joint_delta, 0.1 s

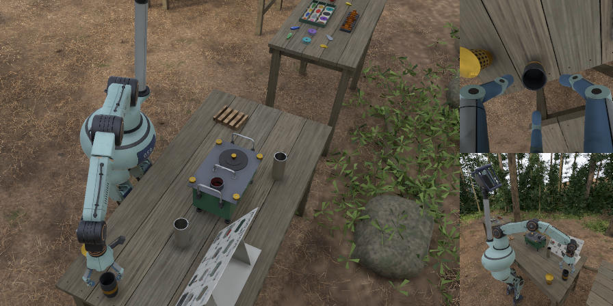R joints 63 63 51 7 62 -17, 283 -610 149, 0 0 -100, 65 -76 0, 84, tips 0 -50 147, 44 25 147, -43 25 147. Torso joints 287. Base. Camera 953 -1168 1575, -27 65 -71, 90 42 5

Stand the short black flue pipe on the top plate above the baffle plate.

R499502509501488500501t500500500i500501500m500500500 B500500500
